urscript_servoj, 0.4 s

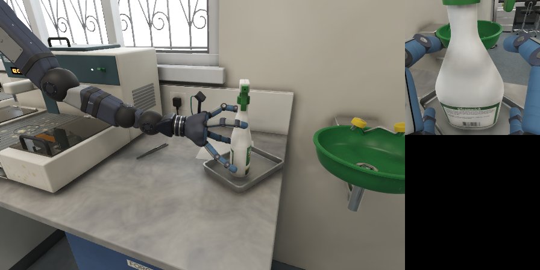R joints -60 30 44 0 10 138, 345 605 128, 49 87 -10, 55 -39 -74, 149, tips 0 -63 146, 62 0 147, 0 103 138, -103 0 137. Torso joints 458. Base. Camera 837 288 392, -84 35 -42, 40 92 -2
servoj([-1.0484, 0.5278, 0.7635, -0.0084, 0.1795, 2.4066])
rq_move(1)
set_thumb([0.000, -0.063, 0.146])
set_index([0.062, 0.000, 0.147])
set_middle([0.000, 0.103, 0.138])
set_ring([-0.103, 0.000, 0.137])
set_torso([0.458])
set_base([0.000, 0.000, 0.0000])

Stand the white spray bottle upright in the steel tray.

servoj([-1.0464, 0.2676, 1.3593, -0.0106, -0.2594, 2.4118])
rq_move(0)
set_index([0.063, -0.001, 0.147])
set_ring([-0.103, 0.000, 0.138])
set_base([0.000, 0.000, 0.0001])
